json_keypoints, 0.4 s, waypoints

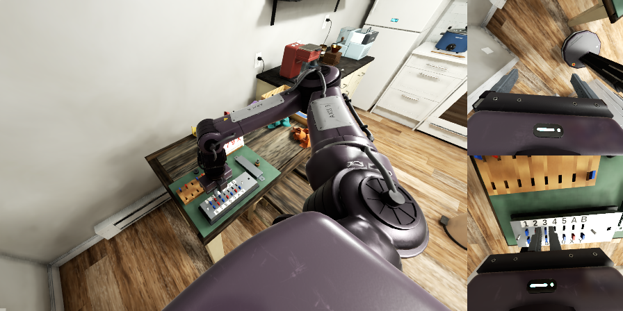R 398 -226 85, 0 0 -100, -1 -100 0, 14. L 468 275 367, 0 0 -100, -74 -67 0, 110. Base. Head -42 48. Camera 114 -53 661, 50 -45 -74, -67 -75 0
{"right": {"points": [397.8, -226.2, 204.8, 398.1, -209.6, 84.8, 397.6, -243.3, 84.9]}, "left": {"points": [467.9, 275.3, 486.6, 419.5, 231.5, 366.7, 516.0, 318.6, 366.5]}, "base": [0.0, 0.0, 0.000], "head": [-0.730, 0.835]}

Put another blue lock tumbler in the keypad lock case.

{"right": {"points": [512.6, -214.2, 200.7, 512.7, -197.9, 80.7, 512.3, -231.6, 80.8]}, "left": {"points": [468.9, 275.5, 486.3, 420.5, 231.6, 366.4, 517.0, 318.7, 366.1]}, "base": [0.1, -0.1, 0.000]}
